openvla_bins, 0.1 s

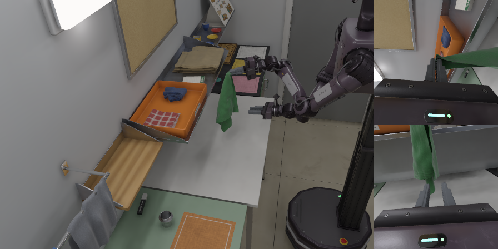R 362 -80 1858, -90 -4 43, 37 -58 73, 25. L 238 -275 1740, -97 20 11, 22 78 58, 2. Base. Camera 1324, -8 -80 -59

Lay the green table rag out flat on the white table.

123 128 130 127 132 131 58 128 128 128 128 128 128 0 128 128 128
